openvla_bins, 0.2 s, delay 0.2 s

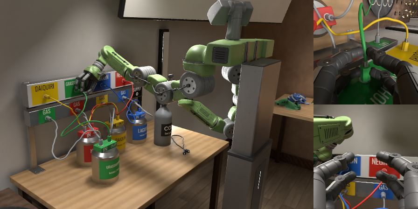R -48 -146 1624, -81 -49 34, 51 -28 82, 33, tips 18 -25 147, 18 25 147, -18 25 146, -18 -25 147. L -397 -73 1526, -49 81 -32, -42 -54 -73, 1, tips 18 7 147, 18 -11 147, -18 -13 145, -18 13 145. Base. Camera 767, 4 -96 -28

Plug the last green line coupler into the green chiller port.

129 128 127 128 128 128 67 128 128 128 128 128 128 128 128 128 128 128 128 127 127 128 128 128 128 0 128 128 128 128 128 128 128 128 128 128 128 128 128 128 128
